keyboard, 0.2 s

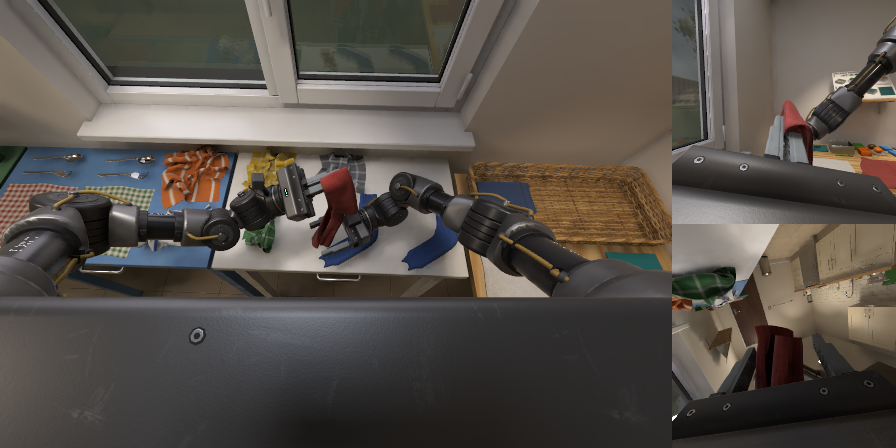R -42 660 277, -92 5 -39, 39 -1 -92, 76. L 3 458 327, 91 -37 16, 26 24 -94, 4. Base. Head 0 64. Camera 1604, 0 90 43, 100 0 0

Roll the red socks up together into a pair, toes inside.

-
